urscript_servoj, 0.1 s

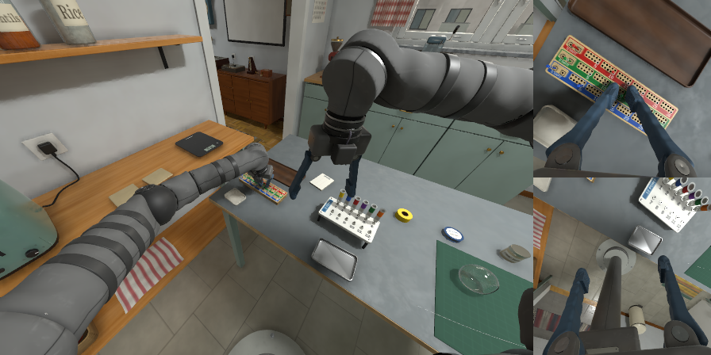R joints 110 43 -85 123 -109 120 -140, 388 -150 321, 0 0 -100, 0 -100 0, 124. L joints 70 7 -79 60 77 -80 60, 709 -22 37, 38 -13 -91, -31 -95 0, 14. Camera 103 -4 633, 74 -4 -68, -5 -100 0
servoj([1.9165, 0.7579, -1.4882, 2.1402, -1.8984, 2.0971, -2.4362]) # right
rq_move(0) # right
servoj([1.2140, 0.1165, -1.3747, 1.0484, 1.3411, -1.3938, 1.0451]) # left
rq_move(226) # left

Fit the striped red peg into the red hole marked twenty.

servoj([1.2177, 0.1199, -1.3729, 1.0553, 1.3447, -1.3998, 1.0486]) # left
